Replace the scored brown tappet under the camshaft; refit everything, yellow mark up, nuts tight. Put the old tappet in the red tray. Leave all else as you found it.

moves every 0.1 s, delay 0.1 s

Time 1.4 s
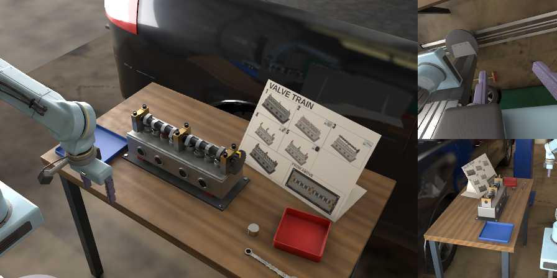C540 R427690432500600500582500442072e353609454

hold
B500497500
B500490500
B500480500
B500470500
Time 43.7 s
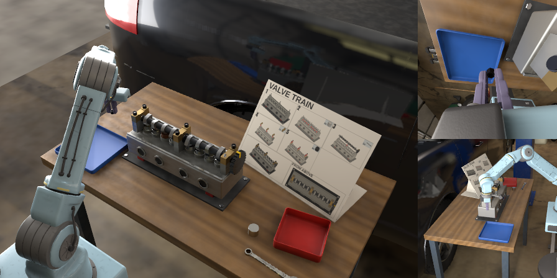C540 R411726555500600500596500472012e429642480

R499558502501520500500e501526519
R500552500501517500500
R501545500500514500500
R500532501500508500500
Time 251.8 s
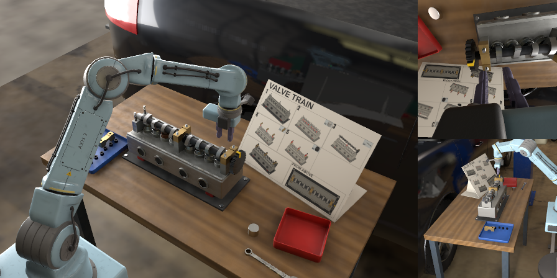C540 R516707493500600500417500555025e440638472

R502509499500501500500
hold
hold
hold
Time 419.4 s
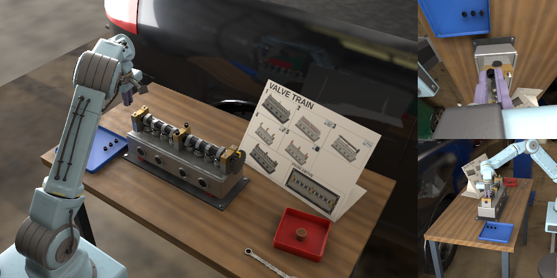C540 R432707547500600500540500592012e434632468

R531493510500463500500
R520508506499469500500
R508517502500478500500
R503513501500489500500
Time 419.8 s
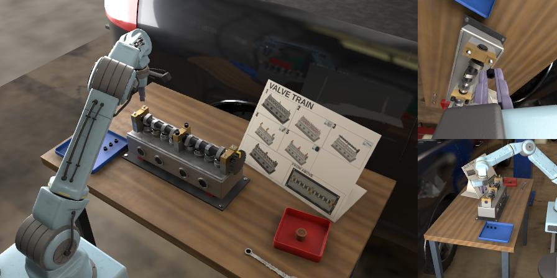C540 R443707550500600500491500600012e441637470

hold
hold
hold
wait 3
R500507500
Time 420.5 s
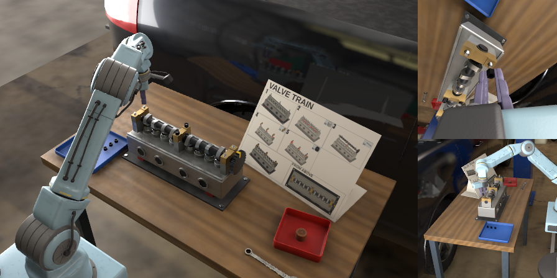C540 R443709550500600500485500599012e443639471

R499513500
R499512500
R500507500
R499504500
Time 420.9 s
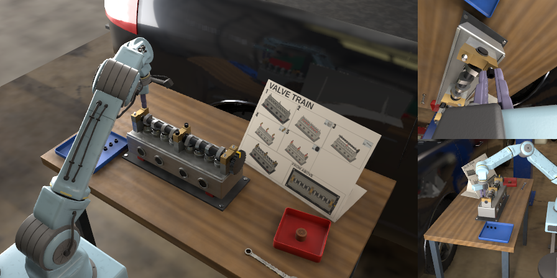C540 R443713550500600500485500599012e443640471

hold
hold
R498503500500521500500
R497503500500543500500
R497503501500552500500
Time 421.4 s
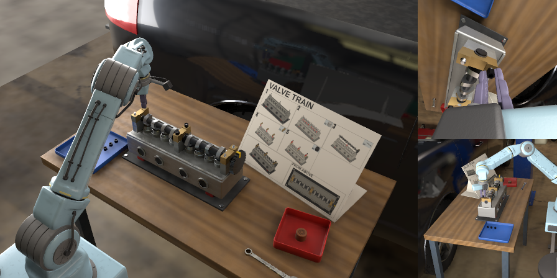C540 R443713550500600500516500599012e441639472

R497503501501553500500
R497503502501553500500
R497503502500553500500e490499504
R498503503500554500500
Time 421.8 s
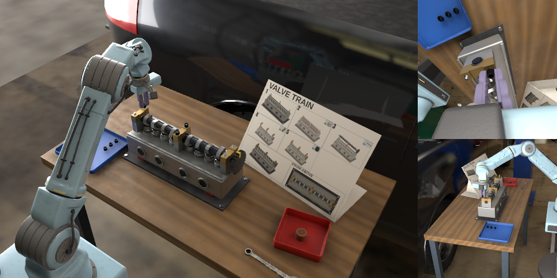C540 R442713550500600500575499566012e437637472

R498503503500555500500
R499502503500555500500
R500502503501556501500
R500502503501556500500
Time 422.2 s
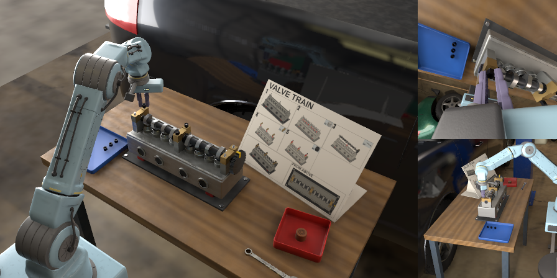C540 R442713552500600500599500490012e432637474

R501502503500555500500
R501502503500555500500
R502502502500556500500
R502502502501555501500
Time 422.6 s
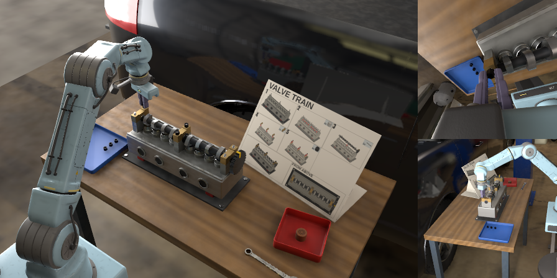C540 R442714553501600500551500414012e425637477

R503502501501557501500
R503502501500558500500
R503502500500558500500
R503502499501559500500
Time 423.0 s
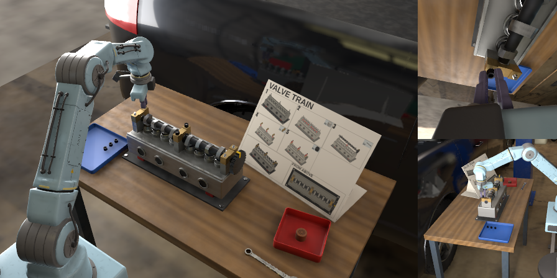C540 R443714553501600500479500402012e420637479

R502502498501558500500
R502502498501558500500
R501502497501558500500e488501503
R501502497501559500500
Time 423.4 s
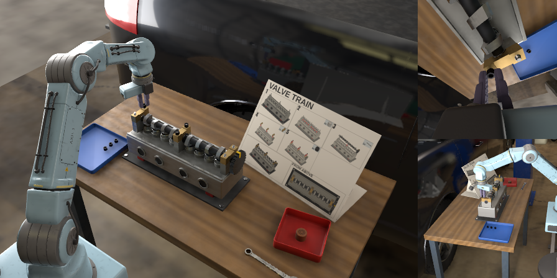C540 R444714552501600500407500462012e413638481

R500502497501559500500
R499502497501554500500
R499502498500534500500
hold
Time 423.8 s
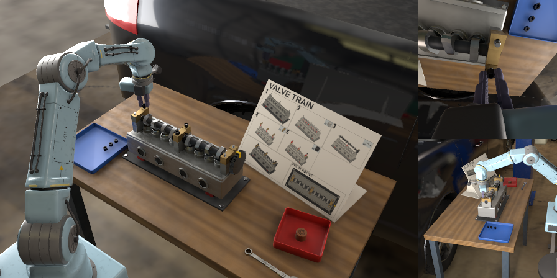C540 R444714551500600500405500530012e408639482

hold
hold
R500502500500500500510
R500502500500500500509
hold
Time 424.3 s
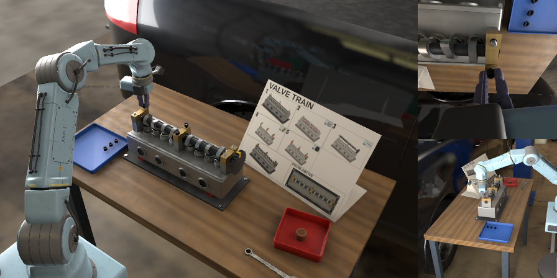C540 R444714551501600500406501535012e407639482

hold
R500500500500497500500
R503499499500492500500
R504499500500479500500
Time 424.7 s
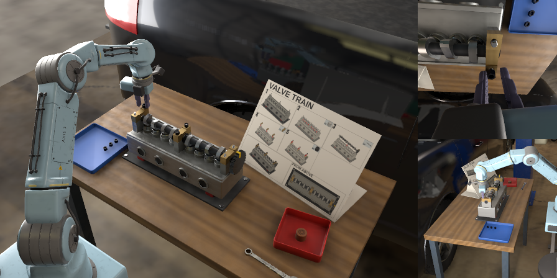C540 R445714551501600500405501531021e408639482

R503500503500460500500
R500500505499449500500
R499500505499445500500
R498500505500444500500
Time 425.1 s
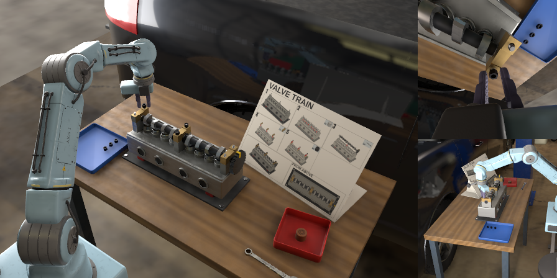C540 R446714552501600500402501481021e412639481

R497500504500444500500
R496500503499445500500
R496500502499445500500
R496500502499445500500
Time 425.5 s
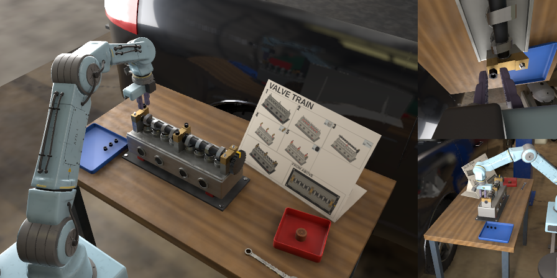C540 R444714554501600500449500414021e418638480

R495500501500445500500
R495500499500445500500
R495500498499445500500
R496500498499445500500
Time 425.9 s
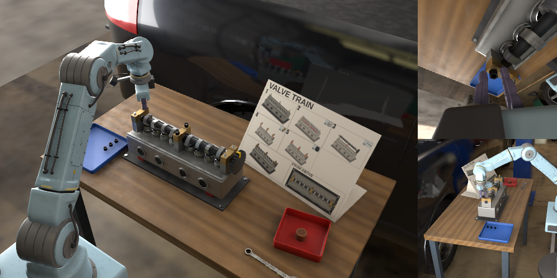C540 R442714554500600500529500404021e423638478

R496500497500445500500
R497499495500445500500
R498500495500445500500
R500501495500445500500e516499493
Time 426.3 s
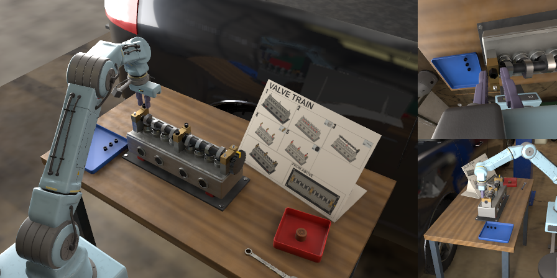C540 R441714552500600500594500467021e429637475

R501500495500444500500e517500493
R501500495499445499500e515501494
R501500496499447499500e513501495
R503500496500447500500
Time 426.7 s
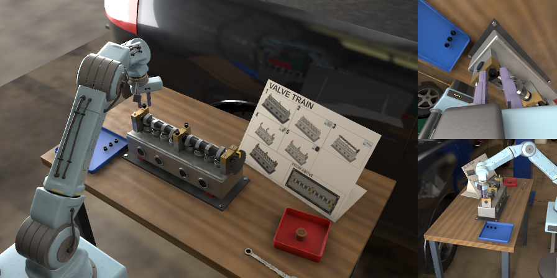C540 R441714550500600500592500539021e435637473

R504500497500448501500
R504500497500448500500
R504500499500448500500
R504500500499452500500
